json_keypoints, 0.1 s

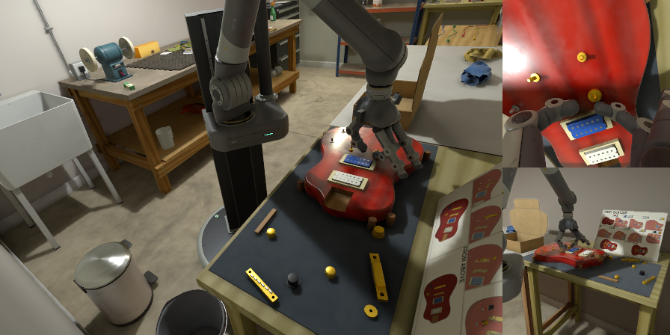R 406 325 917, 1 0 -100, 96 29 1, 24, tips 0 -24 157, 30 125 157, 0 23 160, -30 125 157. Base. Camera 995 -121 1386, -81 13 -58, 24 96 -11
{"arm": {"points": [404.6, 324.6, 1036.7, 384.7, 318.5, 916.5, 426.5, 331.2, 916.9], "thumb": [0.0, -24.3, 157.4], "index": [30.3, 124.6, 157.0], "middle": [0.0, 22.8, 159.9], "ring": [-30.3, 124.8, 156.7]}, "base": [0.0, 0.0, 0.000]}

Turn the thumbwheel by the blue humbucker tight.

{"arm": {"points": [419.2, 341.8, 1034.5, 400.2, 335.5, 914.4, 439.4, 347.6, 914.6], "thumb": [0.0, -24.5, 157.6], "middle": [0.0, 20.1, 159.0], "ring": [-30.3, 124.3, 157.4]}}
